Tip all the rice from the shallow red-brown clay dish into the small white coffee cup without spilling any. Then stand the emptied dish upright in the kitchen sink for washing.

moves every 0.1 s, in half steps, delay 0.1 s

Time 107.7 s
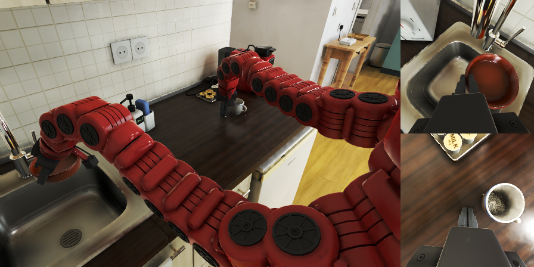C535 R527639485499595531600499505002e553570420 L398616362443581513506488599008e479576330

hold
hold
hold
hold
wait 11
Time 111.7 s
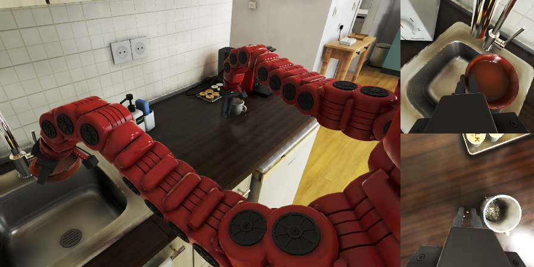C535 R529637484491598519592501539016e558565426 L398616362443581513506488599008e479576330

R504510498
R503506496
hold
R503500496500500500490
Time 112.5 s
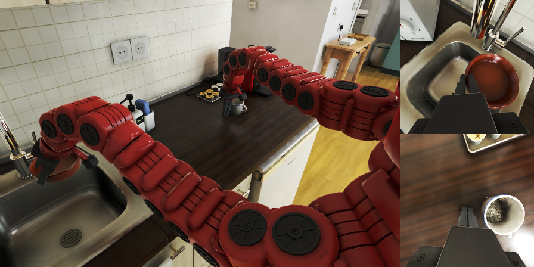C535 R530639484492598519592500539002e558566427 L398616362443581513506488599008e479576330

hold
hold
hold
hold
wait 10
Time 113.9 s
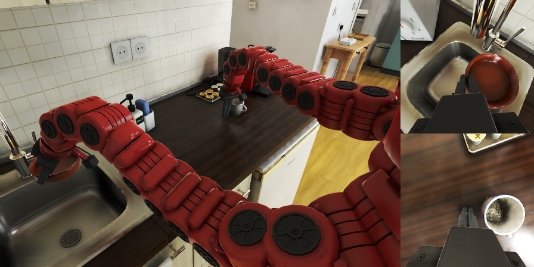C535 R529639484492598519592500539002e558566427 L398616362443581513506488599008e479576330

hold
hold
hold
hold
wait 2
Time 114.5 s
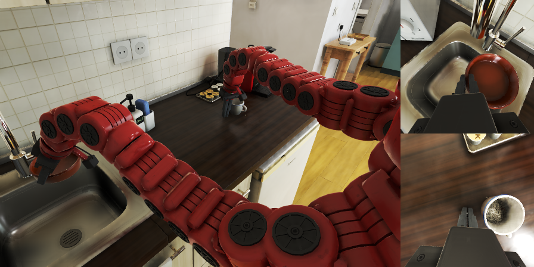C535 R529639484492598519592500539002e558566427 L398616362443581513506488599008e479576330

hold
hold
hold
hold
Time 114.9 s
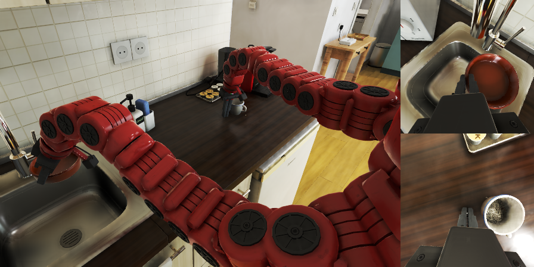C535 R529639484492598519592500539002e558566427 L398616362443581513506488599008e479576330

hold
hold
hold
R504492498
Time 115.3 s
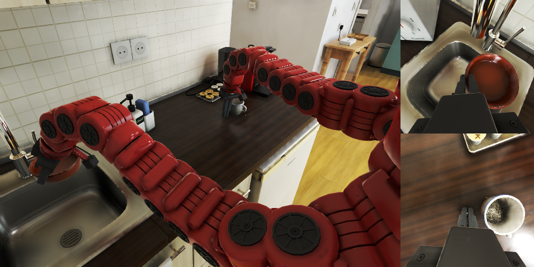C535 R529639484492598519592500539002e558566427 L398616362443581513506488599008e479576330

R504484498
R504468498
R503450496501498502500
R505430497503496501500
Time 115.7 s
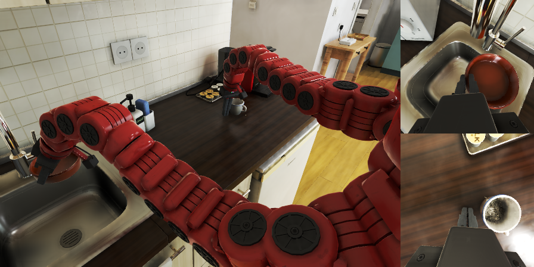C535 R530636484492598519592500539002e558565426 L398616362443581513506488599008e479576330

R509418500503494501500
R526422511503494501500
R544438524503494501500
R565462538503488501500
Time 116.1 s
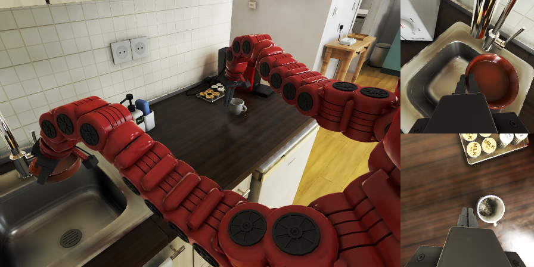C535 R531625484490597520591500542002e559561425 L398616362443581513506488599008e479576330

R572484546503482501500
R560504536501482502500e537492532
R540516524
R522514511501494502500
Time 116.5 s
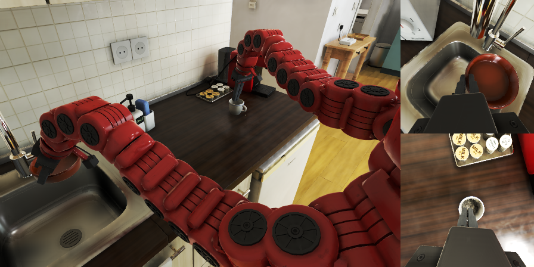C535 R541623491488597520587500550002e566559430 L398616362443581513506488599008e479576330

R511508503502496499516
hold
R504500498500500500500
hold
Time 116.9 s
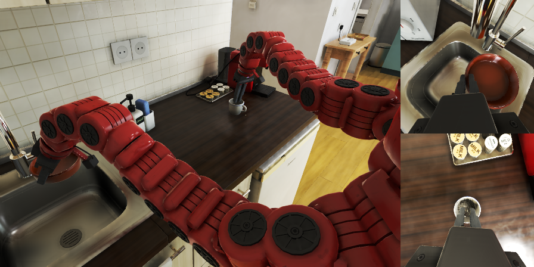C535 R542624492488597521586500552018e568560431 L398616362443581513506488599008e479576330

hold
hold
hold
R503486496 L504514498
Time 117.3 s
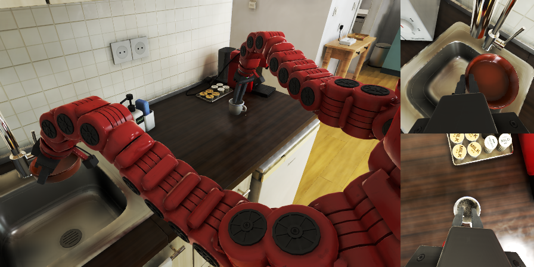C535 R543624492488597520586500551018e568560431 L398616362443581513506488599008e479576330

R504472498500500500540 L504538498
R508450498500500500540 L503570496
R516430500500500500540 L501594497
R527412499501500502540 L502612499
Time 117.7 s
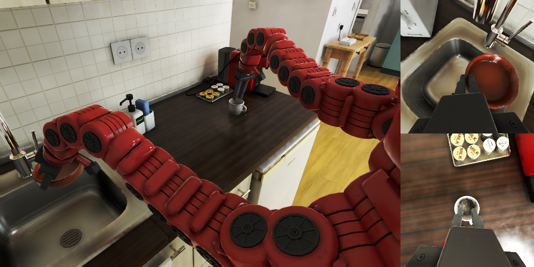C535 R543620492488597520586500551028e568558431 L398623362443581513506488599008e479579330

R538400498501498502540 L504624498
R544396497500498500531 L505630497
R546400498 L505630497
R540414499e510416502 L505624497503500501500e495550487
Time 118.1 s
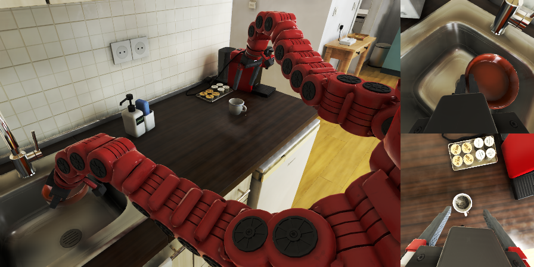C535 R548605492487597521585500552080e571551431 L398642362443581513505488599008e481590329

R533434498 L505618497
R520456496 L507602496
L507588496502500499500
L505566497
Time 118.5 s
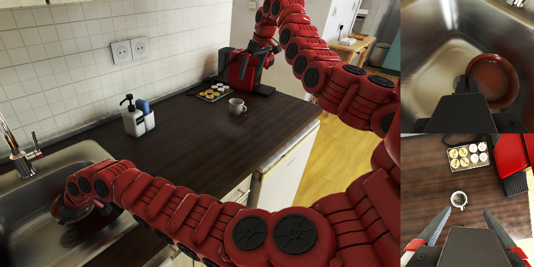C535 R553595492487597521585500552080e572541431 L398661362443581513505488599008e480597328

L506548499
L504526498
hold
hold
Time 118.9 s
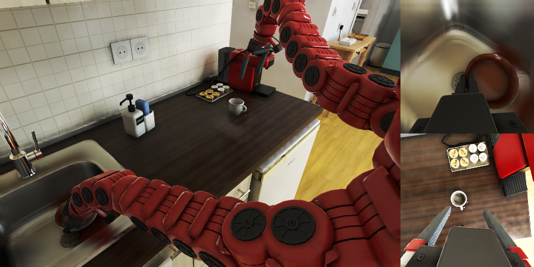C535 R553594492487597521585500552080e573540431 L398669361443581513505488599008e479599328

hold
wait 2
L504498498
L504502498
L504506498
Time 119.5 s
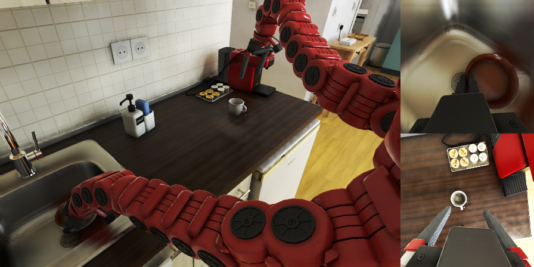C535 R553594492487597521585500552080e573540431 L398669361443581513505488599008e478598328

L504508498
L504510498
L504510500
L504508500
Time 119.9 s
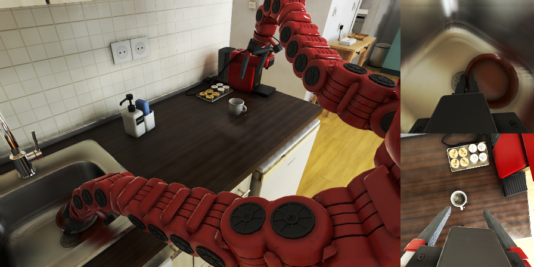C535 R553594492487597521585500552080e573540431 L398671361443582513505488599008e477598328

L504512498
L504496498
L504494495
hold
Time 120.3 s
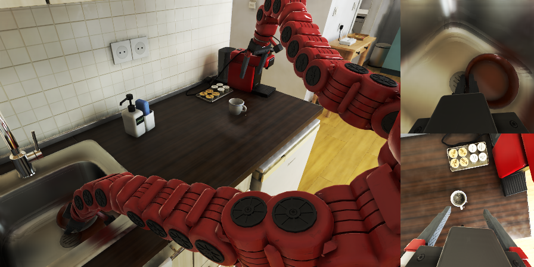C535 R553594492487597521585500552080e573540431 L398672362443581513505487599008e477597329

hold
hold
hold
L503496496500500500519
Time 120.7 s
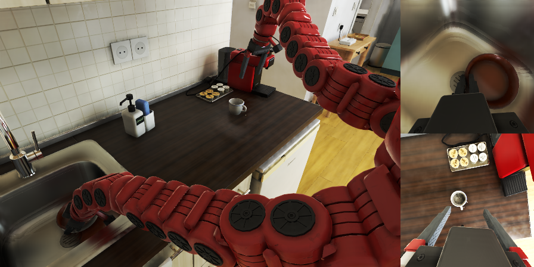C535 R553594492487597521585500552080e573540431 L398672362443581513505487599008e477597328

hold
hold
hold
hold
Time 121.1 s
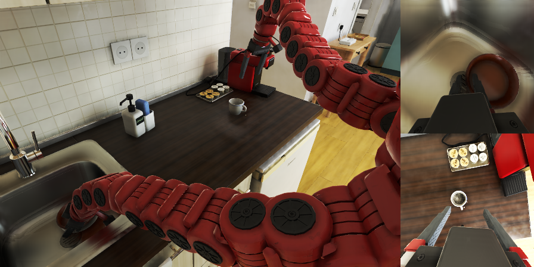C535 R553594492487597521585500552080e573540431 L398672361443581513505488599027e476597328

L505486497
L505474497
L504454498
L503434501
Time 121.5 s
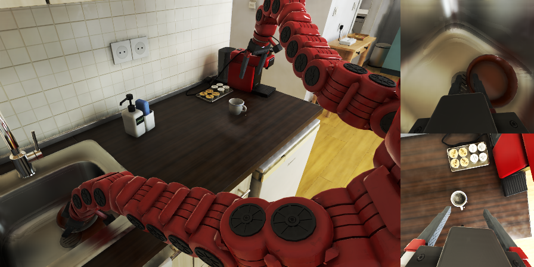C535 R553594492487597521585500552080e573540431 L398670361444582513505488599027e477597327

L504414500
L502394499498500501540
L502380499498500501540
L503372501498500501540
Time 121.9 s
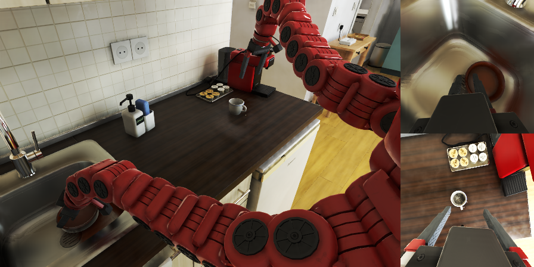C535 R553594492487597521585500552080e573540431 L398656361443581513505488599033e480597327

L503370501500500500539
L503374501
L502388499
L502408499
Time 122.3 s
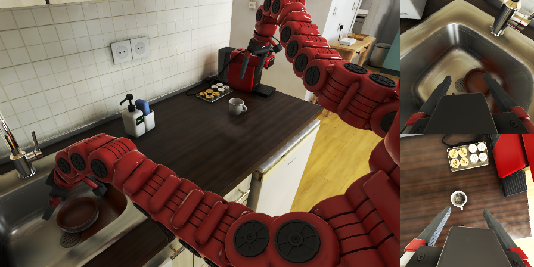C535 R553594492487597521585500552080e573540431 L398637361443581513505487599080e481590329

L501436502
L501462502
hold
hold
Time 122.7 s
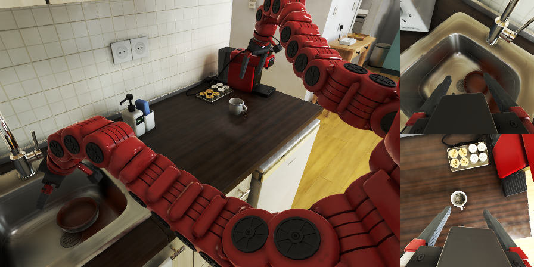C535 R553594492487597521585500552080e573540431 L398627361443581513505488599080e480583329

hold
hold
hold
hold
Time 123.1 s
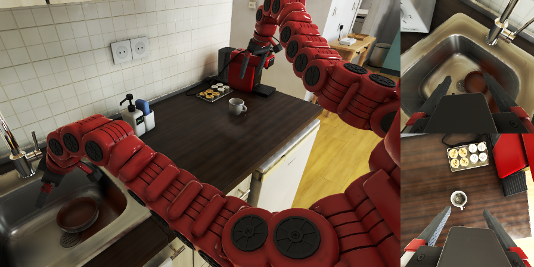C535 R553594492487597521585500552080e573540431 L398627361443581513505488599080e480582329

hold
hold
hold
hold
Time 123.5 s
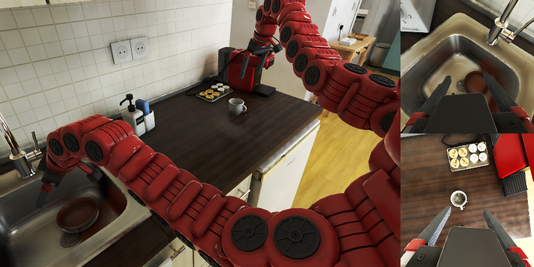C535 R553594492487597521585500552080e573540431 L398627361443581513505488599080e480582329

done
